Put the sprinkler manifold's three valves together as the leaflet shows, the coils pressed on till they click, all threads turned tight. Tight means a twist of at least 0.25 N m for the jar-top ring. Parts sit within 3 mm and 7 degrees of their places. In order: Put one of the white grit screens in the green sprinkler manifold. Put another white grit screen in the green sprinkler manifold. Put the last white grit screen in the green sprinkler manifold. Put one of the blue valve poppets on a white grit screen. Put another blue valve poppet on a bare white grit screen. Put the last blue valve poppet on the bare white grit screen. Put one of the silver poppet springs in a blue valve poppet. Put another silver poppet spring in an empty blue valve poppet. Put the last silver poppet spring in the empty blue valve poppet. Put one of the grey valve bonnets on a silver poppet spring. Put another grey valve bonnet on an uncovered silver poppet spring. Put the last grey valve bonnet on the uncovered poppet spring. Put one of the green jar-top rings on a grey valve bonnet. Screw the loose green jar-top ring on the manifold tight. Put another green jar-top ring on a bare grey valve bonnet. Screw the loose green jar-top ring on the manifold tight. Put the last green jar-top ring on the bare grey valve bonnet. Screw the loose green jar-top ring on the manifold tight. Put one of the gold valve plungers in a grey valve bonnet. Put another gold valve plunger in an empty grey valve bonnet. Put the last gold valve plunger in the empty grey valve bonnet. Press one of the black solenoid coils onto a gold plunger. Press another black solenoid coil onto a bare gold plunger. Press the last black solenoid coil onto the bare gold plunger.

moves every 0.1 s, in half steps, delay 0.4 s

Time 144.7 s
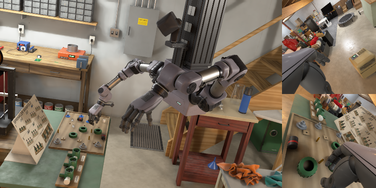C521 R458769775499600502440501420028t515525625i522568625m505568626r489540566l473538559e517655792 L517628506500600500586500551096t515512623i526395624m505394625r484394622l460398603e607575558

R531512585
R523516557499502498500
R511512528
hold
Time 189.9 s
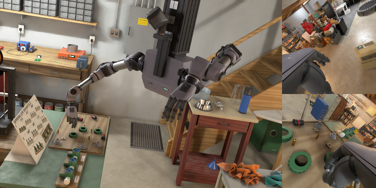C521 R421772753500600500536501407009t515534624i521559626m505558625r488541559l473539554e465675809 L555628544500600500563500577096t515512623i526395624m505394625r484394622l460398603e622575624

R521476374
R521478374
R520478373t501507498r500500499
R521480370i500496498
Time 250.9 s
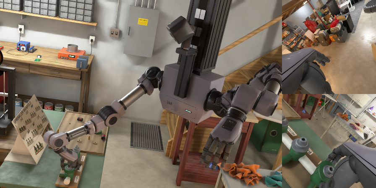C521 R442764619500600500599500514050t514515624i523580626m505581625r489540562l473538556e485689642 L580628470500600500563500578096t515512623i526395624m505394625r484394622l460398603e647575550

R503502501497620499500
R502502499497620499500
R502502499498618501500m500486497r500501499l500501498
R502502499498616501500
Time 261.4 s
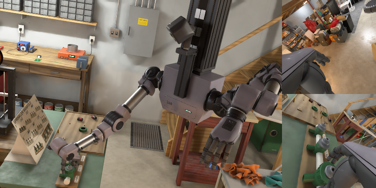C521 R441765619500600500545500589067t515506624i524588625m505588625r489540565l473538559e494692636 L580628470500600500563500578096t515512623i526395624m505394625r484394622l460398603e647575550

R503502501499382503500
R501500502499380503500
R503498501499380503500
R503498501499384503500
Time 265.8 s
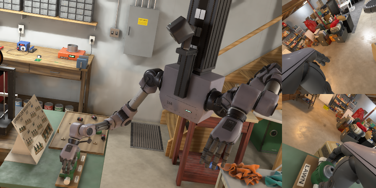C521 R442766618501600500465501406050t516514625i523579625m505580625r488542556l473539552e507713695 L580628470500600500563500578096t515512623i526395624m505394625r484394622l460398603e647575550

R498502501504616502500
R498502501503618501500
R497502502503618501500
R498502501503616501500
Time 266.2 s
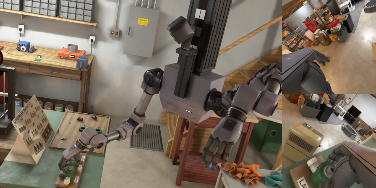C521 R442766618501600499407501463050t514514624i523578625m505579625r488543555l472540551e524720684 L580628470500600500563500578096t515512623i526395624m505394625r484394622l460398603e647575550

R498502501503620498500
R498502501502620499500
R499502503502616499500
R501502502502616499500
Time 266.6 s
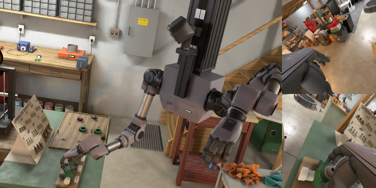C521 R442766618500600499410501543050t514513624i523578625m505579625r488543555l472540551e527719665 L580628470500600500563500578096t515512623i526395624m505394625r484394622l460398603e647575550

R500502500501618497500t504525495i499490498m500489497l500501500
R500502500501618497500t502511499i500495500m500495499
R500502500501616497500t500499500i500499500m500499500l500499500
R501500502501586497500i500499500m500499500l500499500
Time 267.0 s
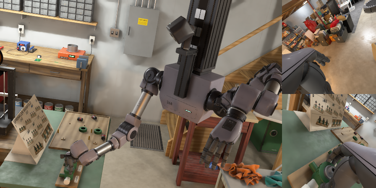C521 R441766618499600499471501596050t512513624i523578625m505579625r488543555l472540551e514711647 L580628470500600500563500578096t515512623i526395624m505394625r484394622l460398603e647575550

R503500501499542498500t500498500i500499500m500499500
Rt501499500i500501500m500499500
Rt501498500i500502500m500501500
Rt501494500i501506500m500505500r500499502l500500501
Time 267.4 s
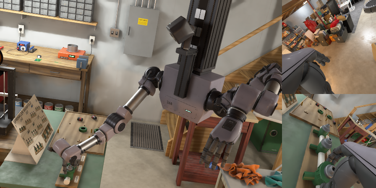C521 R441766619499600501549500587053t512513624i523580625m505582625r488543555l472540551e497695636 L580628470500600500563500578096t515512623i526395624m505394625r484394622l460398603e647575550

Rt501493500i501509500m500509500r500499505l500499504
Rt502495500i501506500m500506500r500498507l500499504
Rt502499500m500502500r500498507l500499505
R498500501500480500500m500499500r500499505l500499504
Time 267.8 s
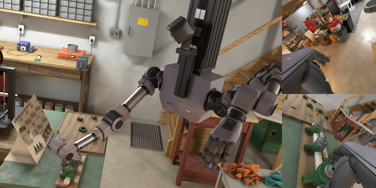C521 R442766619500600500558500582056t513511624i524581625m505582626r488543555l472539551e493691635 L580628470500600500563500578096t515512623i526395624m505394625r484394622l460398603e647575550

R497500499500440500500r500500503l500499504
R502502499500408500500r500500502
R504502500500396500500
R503500501500392500500
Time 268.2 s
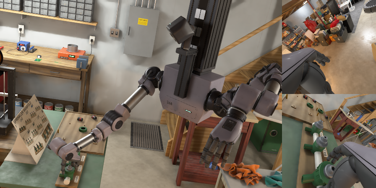C521 R441766619500600500557500582068t515505624i524588625m505589626r489540563l473538556e493691635 L580628470500600500563500578096t515512623i526395624m505394625r484394622l460398603e647575550

R502500499501390502500
R500500500501394502500
R501500502499394503500
R501500502499392503500t500504500i500497500m500497500
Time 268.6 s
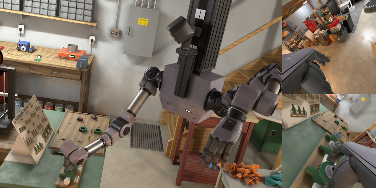C521 R441766618501600499497501600067t515506624i524588625m505588626r489540566l473537559e504702640 L580628470500600500563500578096t515512623i526395624m505394625r484394622l460398603e647575550

R503500501499392503500t500508500i499493500m500493500
R502500499499410503500t500511500i499491500m500491500
R500498500499452503500t500506500i499490500m500489500
R499498498498484501500t500499500i500495500m500495500
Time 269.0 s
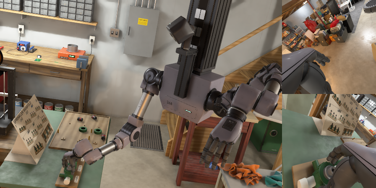C521 R441766618501600500430501571067t515506624i524588625m505588626r489540566l473537559e519714652 L580628470500600500563500578096t515512623i526395624m505394625r484394622l460398603e647575550

Rt500503500i500499500m500498499
R500500500t501515498i500495499m500495498r500500498l500500498
R500500500500518500500t501527496i499490499m500490497r500500497
R498502501500556500500t502537491i499483497m500484495l500500497
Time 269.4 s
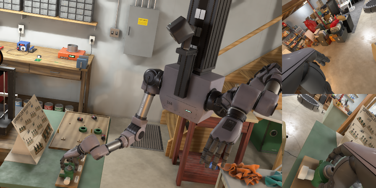C521 R442766618500600501404500529053t515512624i524580626m505580626r489540566l473537559e527719665 L580628470500600500563500578096t515512623i526395624m505394625r484394622l460398603e647575550

R497502499500574500500m500484495r500500497
R498500501500564500500t504537490i499481496m500482495r500500497l500500498
R498502501500544500500l500500498
R498502501502536499500t506537490r500500497l500500498
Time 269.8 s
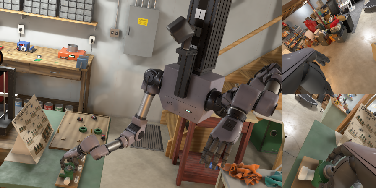C521 R442766618500600500407500536051t515513624i523579625m505579625r489540564l473537558e527719665 L580628470500600500563500578096t515512623i526395624m505394625r484394622l460398603e647575550

R498502501502532499500t506536490i499482497l500500498
R498502501502532499500t506535491i499483497r500501497l500501498
R499502503500534500500t506533492i499484497m500484496l500501498
R498500501500534500500t506532493i499485498r500501498
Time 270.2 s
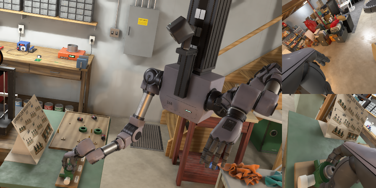C521 R442766618500600499429500571050t513514624i523578625m505579625r489540560l473537555e522716655 L580628470500600500563500578096t515512623i526395624m505394625r484394622l460398603e647575550

R500500500500530500500t507531494m500485497r500501499l500501499
R500500500500492500500t508530494i499486498r500501499l500501499
Rt509530493r500501499
Rt509530493m500485496r500501499l500501499
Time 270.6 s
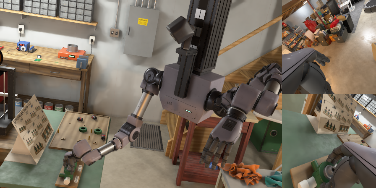C521 R442766618500600499447500585050t512513624i523578625m505579625r488541557l473538553e518713650 L580628470500600500563500578096t515512623i526395624m505394625r484394622l460398603e647575550

Rt505530493
hold
R500500500500506500500
R500502500500516500500
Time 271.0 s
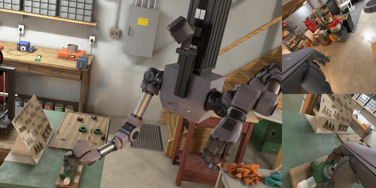C521 R442766618500600500446500584050t515513624i523579625m505578625r488542556l472539551e517713650 L580628470500600500563500578096t515512623i526395624m505394625r484394622l460398603e647575550

R500502500500522500500
R500502500
R500502500500508500500
Rt509531493
hold
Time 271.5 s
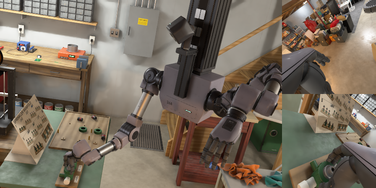C521 R442766618500600500450500587050t514513624i523578625m505578625r488543555l472540551e517712649 L580628470500600500563500578096t515512623i526395624m505394625r484394622l460398603e647575550

R501502502500500500500t507520497i499490499m500490498
R501500502500492500500t502505500i500498500m500497500
R501500502500488500500t500499500i500501500m500501500
R500500500
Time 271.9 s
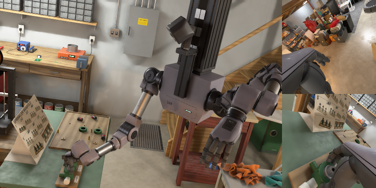C521 R441766618500600500455500589050t512513624i523578625m505579625r488543555l472540551e516711648 L580628470500600500563500578096t515512623i526395624m505394625r484394622l460398603e647575550

Rt499500500i500501500m500501500
Rt499500500i500501500m500501500
Rt500497500i500504500m500504500
Rt501494500i501507500m500508500r500499504l500499503
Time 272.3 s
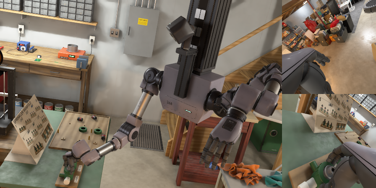C521 R441766618500600500450500587053t513511624i523579626m505579626r488543555l472540551e517712649 L580628470500600500563500578096t515512623i526395624m505394625r484394622l460398603e647575550

Rt502494500i501507500r500499505l501498505
Rt502497500i500504500m500504500r500499506l501498506
Rr500499505l500499505
R502500499r500499505
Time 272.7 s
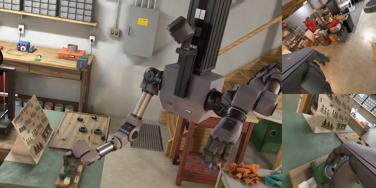C521 R442766618500600500450500587058t512509624i524583626m505583626r488543556l472540551e517712649 L580628470500600500563500578096t515512623i526395624m505394625r484394622l460398603e647575550

Rr500499504l500500502
Rt501501500
hold
hold
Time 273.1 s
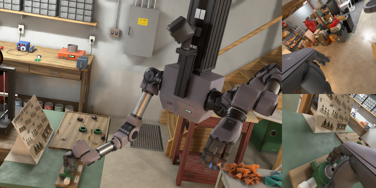C521 R441766618500600500450500587068t514505624i524588626m505588626r489541563l473538558e517712649 L580628470500600500563500578096t515512623i526395624m505394625r484394622l460398603e647575550

R498470501
R497442509t500499500i500501500m500501500
R487428542500502500500
R479440578500506500500
R470464608500508500500
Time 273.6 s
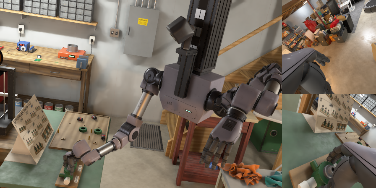C521 R442766618500600500450500587067t515506624i524588626m505588626r489540566l473538559e517712649 L580628470500600500563500578096t515512623i526395624m505394625r484394622l460398603e647575550

R467490619502508499500
R466504624502508499500
R465506625500510500500
R467508626500510500500
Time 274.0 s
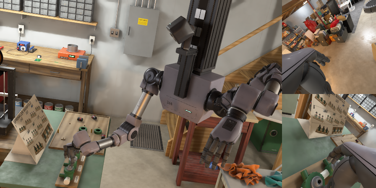C521 R439754626499600499452500588069t515505624i524589626m505589626r489540566l473538559e515714656 L580628470500600500563500578096t515512623i526395624m505394625r484394622l460398603e647575550

R471510624502508499500
R476510628502508499500
R481512629500510500500
R487514627500510500500
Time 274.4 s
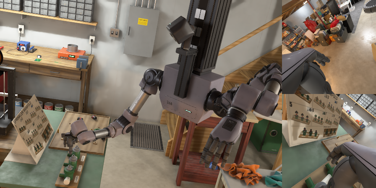C521 R432753651499600499457500590069t515505624i524589626m505589626r489540566l473538559e508715679 L580628470500600500563500578096t515512623i526395624m505394625r484394622l460398603e647575550

R492516631500510500500
R499518627500508500500
R504520628500508500500
R512522628500508500500
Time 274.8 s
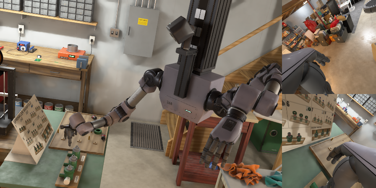C521 R427755677500600500463500593069t515505624i524589626m505589626r489540566l473538559e502708704 L580628470500600500563500578096t515512623i526395624m505394625r484394622l460398603e647575550

R517522625500508500500
R522526626500510500500
R525526627499510498500
R526528624499508498500
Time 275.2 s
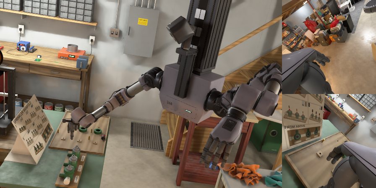C521 R427759704499600500469500595069t515505624i524589626m505589626r489540566l473538559e498691729 L580628470500600500563500578096t515512623i526395624m505394625r484394622l460398603e647575550

R526526624502508499500
R526526621502508499500
R523524613500508500500
R517524592500506500500
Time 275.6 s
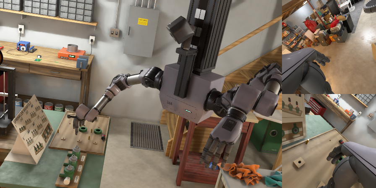C521 R431765729499600499475500597069t515505624i524589626m505589626r489540566l473538559e494669743 L580628470500600500563500578096t515512623i526395624m505394625r484394622l460398603e647575550

R512522563
R503514531
R501504513
hold
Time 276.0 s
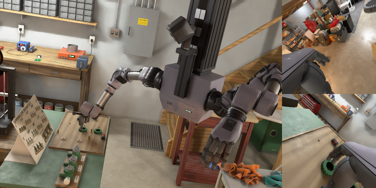C521 R436770754500600499480500598069t515505624i524589626m505589626r489540566l473538559e495661747 L580628470500600500563500578096t515512623i526395624m505394625r484394622l460398603e647575550

hold
R500510500
R500522500
R502528499
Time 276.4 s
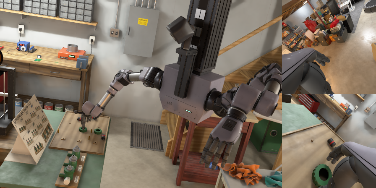C521 R437773763500600499482501598069t515505624i524589626m505589626r489540566l473538559e499665748 L580628470500600500563500578096t515512623i526395624m505394625r484394622l460398603e647575550

R500524500t500503500i500499500m500498500
R499518498t500506500i500495500m500495500
R500512500t500509500i499492500m500492500
R500506500t500511500i499490500m500490500
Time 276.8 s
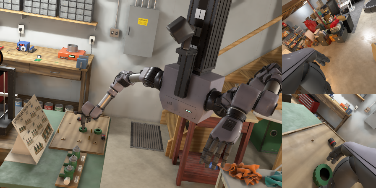C521 R437775763500600500482501598069t515505624i524589626m505589626r489540566l473538559e501669748 L580628470500600500563500578096t515512623i526395624m505394625r484394622l460398603e647575550

Rt500504500i499490500m500495500
Rt500499500i500500499m500499500
Rt501508500i500498500m500497499r500500499l500500499
Rt501518498i500495499m500493498r500500497l500500497
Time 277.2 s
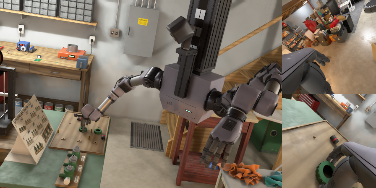C521 R437779763500600500482501598059t515510624i524584626m505584626r489540566l473538559e503675746 L580628470500600500563500578096t515512623i526395624m505394625r484394622l460398603e647575550

Rt502524496i499490499m500490497
Rt501521497r500500497
Rt502522496i499488499m500488498r500500497l500500498
R499496498l500500498
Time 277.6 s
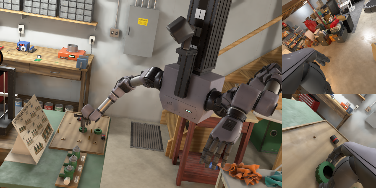C521 R437779763500600500482500598053t515513624i524580625m505581626r489540565l473538559e504676746 L580628470500600500563500578096t515512623i526395624m505394625r484394622l460398603e647575550

R495476489499496498500r500500497l500500498
R491458472496486493500m500488497l500501498
R481464438491468482500r500501497l500501498
R475484406484450472500
